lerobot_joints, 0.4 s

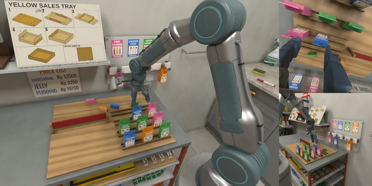R joints -10 25 110 -4 38 23, 556 77 958, 13 -3 -99, 17 99 0, 68. Torso joints 168. Base. Camera -40 434 1507, 69 -44 -57, -49 -87 7
{"j1.pos": -9.5, "j2.pos": 25.1, "j3.pos": 110.3, "j4.pos": -4.3, "j5.pos": 37.6, "j6.pos": 22.7, "grip.pos": 76, "t1.pos": 167.8, "forward.pos": 0.0, "left.pos": 0.0, "turn_left.pos": 0.0}

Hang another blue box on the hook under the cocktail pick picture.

{"j1.pos": -11.5, "j2.pos": 24.5, "j3.pos": 112.3, "j4.pos": -3.8, "j5.pos": 36.9, "j6.pos": 24.2, "grip.pos": 76, "t1.pos": 167.8, "forward.pos": 0.0, "left.pos": 0.0, "turn_left.pos": 0.0}
